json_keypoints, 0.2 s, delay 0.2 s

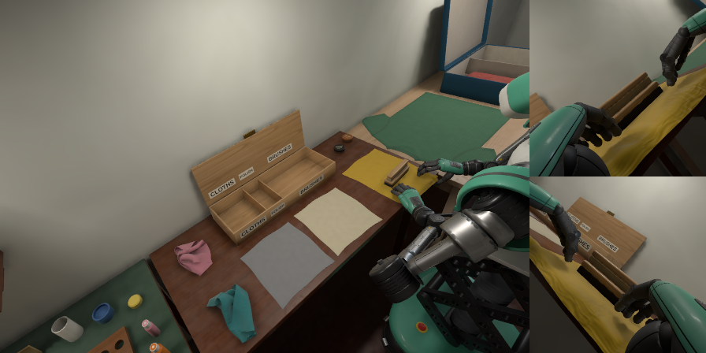R 360 -185 795, 54 35 -76, 64 42 65, 70, tips 15 4 125, 21 89 125, 4 88 125, -13 88 122, -27 85 110. L 361 -8 797, 55 -34 -76, -66 39 -64, 68, tips 15 -5 124, 21 -87 125, 4 -89 125, -13 -89 122, -28 -88 109. Base. Camera 17 835 1692, 66 -39 -65, -61 -78 -15
{"right": {"points": [294.2, -226.8, 886.6, 331.0, -203.6, 766.1, 388.2, -166.0, 824.2], "thumb": [14.9, 3.9, 124.6], "index": [20.7, 88.9, 125.4], "middle": [4.1, 88.5, 125.2], "ring": [-12.6, 88.0, 121.7], "little": [-26.8, 84.9, 110.4]}, "left": {"points": [294.7, 31.9, 888.7, 331.7, 8.7, 768.6, 389.9, -25.4, 825.4], "thumb": [15.0, -5.0, 124.5], "index": [20.9, -87.1, 125.3], "middle": [3.8, -89.3, 125.2], "ring": [-12.7, -88.6, 121.8], "little": [-27.7, -88.0, 109.2]}, "base": [0.0, 0.0, 0.000]}

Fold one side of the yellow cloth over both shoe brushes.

{"right": {"points": [291.2, -229.3, 890.7, 332.4, -203.1, 774.6, 380.8, -171.3, 824.0], "thumb": [14.9, 10.6, 124.6], "index": [20.6, 81.4, 125.5], "middle": [4.1, 80.1, 125.2], "ring": [-12.6, 79.4, 121.7], "little": [-27.5, 85.6, 109.7]}, "left": {"points": [291.0, 34.4, 892.9, 330.6, 9.8, 775.2, 383.7, -21.3, 827.1], "thumb": [15.1, -5.3, 124.5], "index": [20.9, -79.6, 125.3], "middle": [3.8, -81.4, 125.2], "ring": [-12.7, -80.5, 121.8], "little": [-27.7, -80.9, 109.2]}, "base": [0.0, -0.1, 0.000]}
